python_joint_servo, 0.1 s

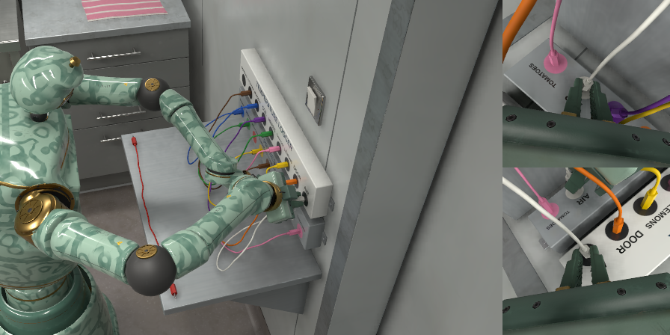R joints 131 54 -117 99 -105 39 -126, 669 -245 217, 71 35 -61, 0 87 49, 13. L joints 106 -12 -109 61 -145 54 -82, 668 -173 96, 72 -33 -61, -2 87 -50, 13. Torso joints 228. Base. Camera 221 -1159 1269, 24 68 -69, 96 -29 5
right.servo_j([2.279, 0.949, -2.048, 1.730, -1.840, 0.682, -2.193])
right.gripper.move(0.013)
left.servo_j([1.845, -0.207, -1.895, 1.061, -2.523, 0.941, -1.424])
left.gripper.move(0.013)
torso.move(0.228)
base.move(0.000, 0.000, 0.000)

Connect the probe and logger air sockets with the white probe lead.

right.servo_j([2.273, 0.916, -2.068, 1.681, -1.811, 0.639, -2.200])
right.gripper.move(0.000)
left.servo_j([1.823, -0.221, -1.892, 0.992, -2.509, 0.903, -1.454])
left.gripper.move(0.000)
